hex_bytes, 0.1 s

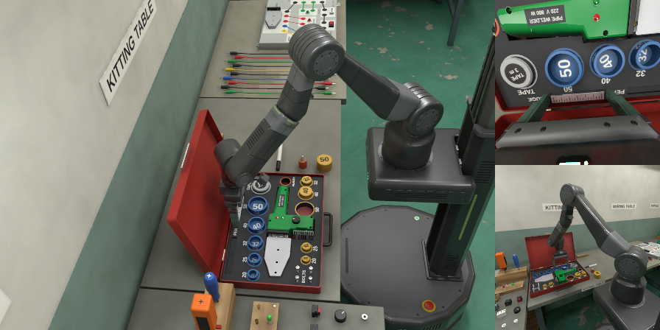R -131 1154 929, 0 100 0, -14 0 -99, 109. Base. Camera 1191, -7 72 69, 100 9 0

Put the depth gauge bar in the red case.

800800800800800800000800800800
